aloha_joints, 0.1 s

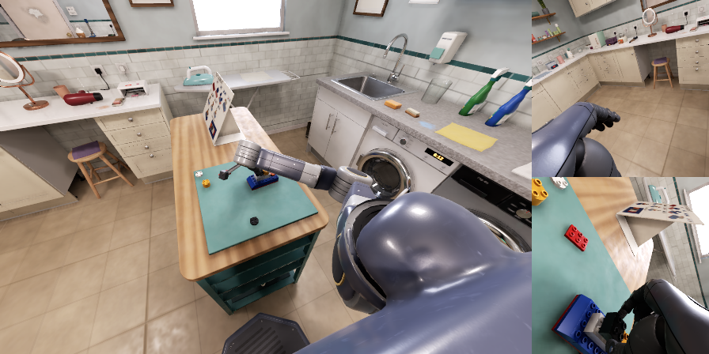R joints 48 65 -80 93 22 -89 36, 565 -310 90, -5 -44 -90, 99 -13 1, 18, tips 14 25 124, 14 71 125, 6 45 63, -10 43 56, -22 41 51. L joints -37 -58 133 139 96 -90 27, 234 389 245, 35 -17 -92, -79 -58 -19, 96, tips 15 12 123, 21 -106 124, 4 -106 125, -13 -107 122, -28 -104 102. Torso joints 588. Base. Head -33 45. Camera 100 -44 591, 59 -39 -71, -55 -84 0
[-0.639, -1.008, 2.319, 2.423, 1.680, -1.563, 0.467, 1.00, 0.015, 0.012, 0.123, 0.021, -0.106, 0.124, 0.004, -0.106, 0.125, -0.013, -0.107, 0.122, -0.028, -0.104, 0.102, 0.831, 1.138, -1.392, 1.620, 0.379, -1.556, 0.622, 0.19, 0.014, 0.025, 0.124, 0.014, 0.071, 0.125, 0.006, 0.045, 0.063, -0.010, 0.043, 0.056, -0.022, 0.041, 0.051, 0.588, 0.000, 0.000, 0.000, -0.580, 0.791]

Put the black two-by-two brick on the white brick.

[-0.639, -1.008, 2.319, 2.423, 1.680, -1.563, 0.468, 1.00, 0.015, 0.012, 0.123, 0.021, -0.106, 0.124, 0.004, -0.106, 0.125, -0.013, -0.107, 0.122, -0.028, -0.104, 0.102, 0.826, 1.158, -1.368, 1.629, 0.399, -1.580, 0.609, 0.24, 0.014, 0.022, 0.124, 0.014, 0.074, 0.125, 0.006, 0.045, 0.063, -0.010, 0.044, 0.056, -0.021, 0.041, 0.052, 0.588, 0.000, 0.000, 0.000, -0.579, 0.791]
